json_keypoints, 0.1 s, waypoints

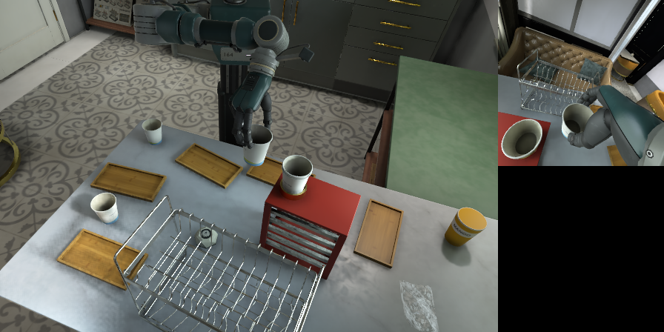R 642 59 421, 22 16 -96, 76 -64 7, 60, tips 15 9 124, 24 84 125, 6 83 125, -10 42 58, -22 41 53. Base. Camera 1241 6 947, -69 5 -73, 2 100 5
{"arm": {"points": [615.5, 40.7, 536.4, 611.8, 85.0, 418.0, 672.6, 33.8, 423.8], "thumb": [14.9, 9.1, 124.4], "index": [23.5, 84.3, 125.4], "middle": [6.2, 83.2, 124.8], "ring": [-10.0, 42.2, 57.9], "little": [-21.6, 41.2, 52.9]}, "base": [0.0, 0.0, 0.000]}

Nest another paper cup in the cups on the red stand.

{"arm": {"points": [634.6, 110.8, 571.4, 634.3, 151.0, 453.7, 686.1, 111.1, 458.2], "thumb": [15.4, 15.0, 124.3], "index": [23.1, 79.3, 125.3], "middle": [6.1, 81.4, 124.6], "ring": [-9.5, 41.0, 59.1], "little": [-21.2, 41.3, 52.9]}}
